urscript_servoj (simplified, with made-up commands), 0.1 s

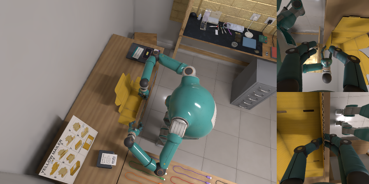R joints 101 45 -70 117 88 -90 -86, 383 -28 48, -5 2 -100, -100 0 5, 0, tips 0 -7 144, 12 7 145, -12 6 146. L joints 17 57 17 121 113 -86 -149, 352 232 80, -1 -83 -56, 100 -1 0, 34, tips 0 26 145, 12 -25 147, -12 -25 146. Torso joints 402. Base. Camera 244 689 1510, 12 -45 -88, -94 -33 4
right: servoj([1.7674, 0.7767, -1.2293, 2.0430, 1.5412, -1.5691, -1.4968])
right: rq_move(255)
right: set_thumb([0.000, -0.007, 0.144])
right: set_index([0.012, 0.007, 0.145])
right: set_middle([-0.012, 0.006, 0.146])
left: servoj([0.2998, 0.9906, 0.2943, 2.1185, 1.9638, -1.4951, -2.5981])
left: rq_move(187)
left: set_thumb([0.000, 0.026, 0.145])
left: set_index([0.012, -0.025, 0.147])
left: set_middle([-0.012, -0.025, 0.146])
set_torso([0.402])
set_base([0.000, 0.000, 0.0000])

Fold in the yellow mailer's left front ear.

right: servoj([1.7591, 0.7783, -1.2375, 2.0410, 1.5317, -1.5667, -1.5012])
right: set_thumb([0.000, 0.021, 0.127])
right: set_index([0.012, -0.015, 0.134])
right: set_middle([-0.012, -0.018, 0.133])
left: servoj([0.2692, 0.9685, 0.2820, 2.1569, 1.9346, -1.4749, -2.5947])
left: set_thumb([0.000, 0.026, 0.146])
left: set_middle([-0.012, -0.025, 0.147])
